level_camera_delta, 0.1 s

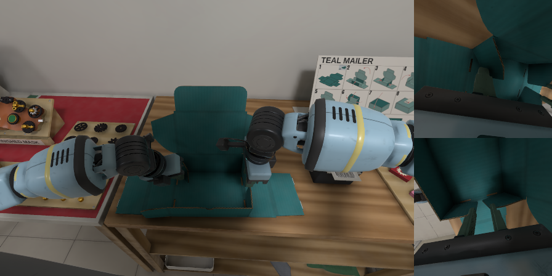R 119 471 300, 0 99 10, 0 -10 99, 30. L -85 513 330, 38 87 31, 92 -40 -2, 0. Base. Head 9 46. Camera 1357, 0 72 69, 100 0 0

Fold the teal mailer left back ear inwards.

R501512501498500500502 L526504519504498513500 B500500500
